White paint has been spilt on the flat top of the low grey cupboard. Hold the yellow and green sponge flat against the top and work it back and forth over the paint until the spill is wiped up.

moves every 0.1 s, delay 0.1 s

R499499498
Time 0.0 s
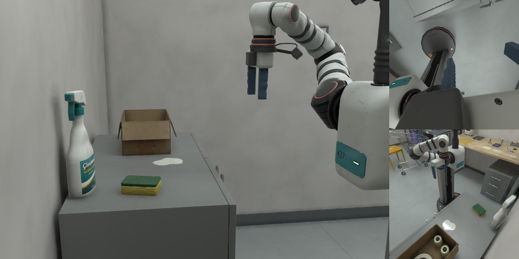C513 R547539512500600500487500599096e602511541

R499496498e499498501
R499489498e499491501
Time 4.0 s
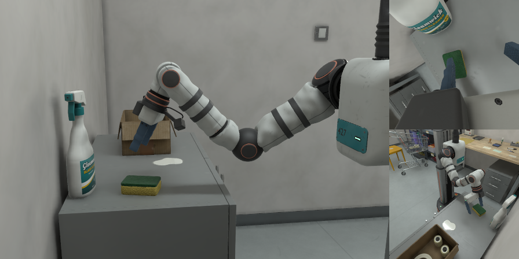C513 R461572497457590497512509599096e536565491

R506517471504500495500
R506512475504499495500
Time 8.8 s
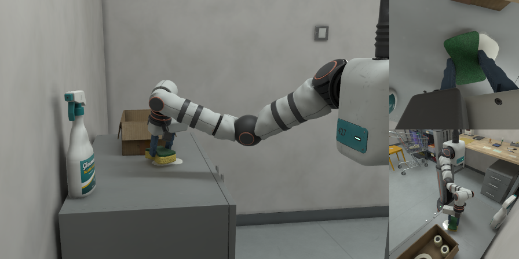C513 R468588549479594527579500561046e539560511

hold
R502508499
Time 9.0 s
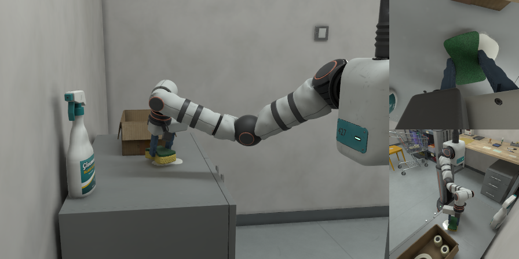C513 R468588549479594527579500561046e539560511

R502516500
R504513502
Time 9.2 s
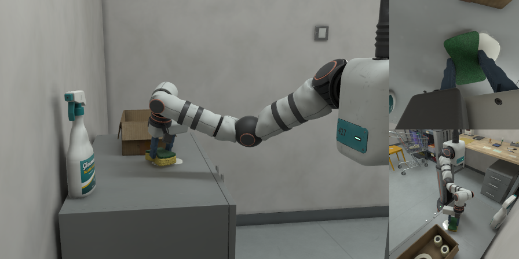C513 R469591549479594527579500561046e540561511

R508506504
R517503511
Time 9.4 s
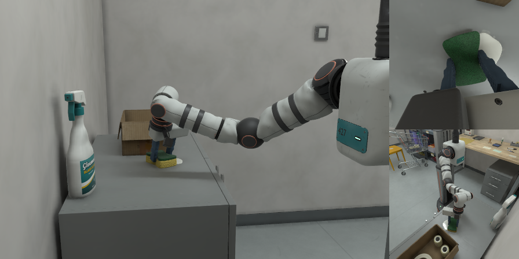C513 R469593549479594527579500561046e541562511

R523501517
R517493513
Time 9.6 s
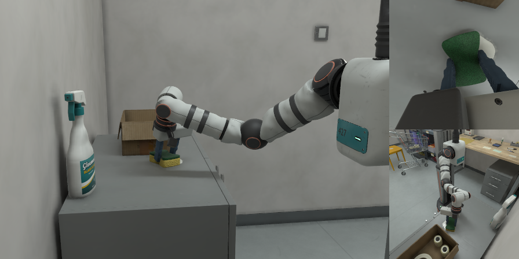C513 R473593552479594527579500561046e544563514

R510487507
R514490509
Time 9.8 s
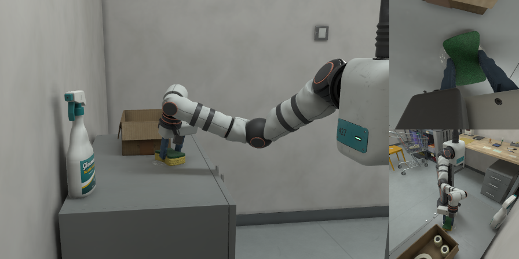C513 R476592555479594527579500561046e548564519

R521497514
R517506511
